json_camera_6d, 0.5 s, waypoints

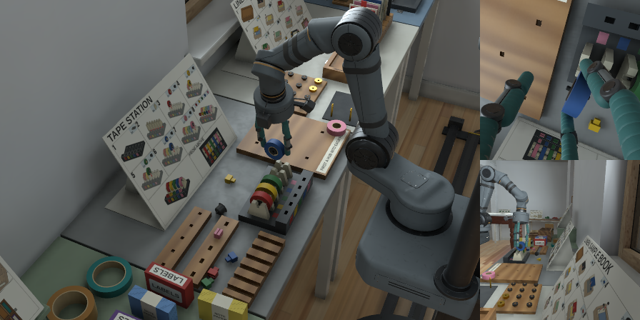R 105 -51 1709, 12 57 81, 54 65 -53, 67. Base. Camera 1232, -1 -74 -67
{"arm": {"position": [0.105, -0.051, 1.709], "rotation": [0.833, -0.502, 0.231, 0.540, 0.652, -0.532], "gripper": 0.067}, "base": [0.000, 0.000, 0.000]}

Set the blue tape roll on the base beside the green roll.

{"arm": {"position": [0.107, -0.010, 1.681], "rotation": [0.800, -0.533, 0.277, 0.592, 0.622, -0.513], "gripper": 0.059}, "base": [0.000, 0.000, 0.000]}
